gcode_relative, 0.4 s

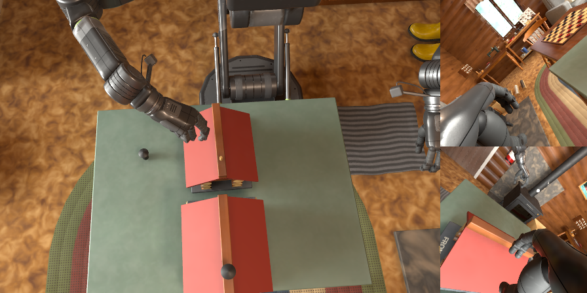R 475 -272 968, 19 11 -97, 26 95 16, 50, tips 15 14 124, 23 79 125, 7 79 126, -10 40 66, -21 39 60. L 575 340 933, 33 8 -94, -94 6 -33, 42, tips 14 -18 124, 24 -75 125, 6 -75 126, -10 -40 66, -21 -39 60. Base. Camera 854 -219 1850, -36 3 -93, 7 100 0

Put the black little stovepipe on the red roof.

T1 G91 G1 X-8.4 Y-77.0 Z-48.0 A-1.0 B1.9 C-16.1 S50.0
T2 G91 G1 X0.0 Y-0.4 Z0.1 A0.0 B0.0 C0.0 S42.3
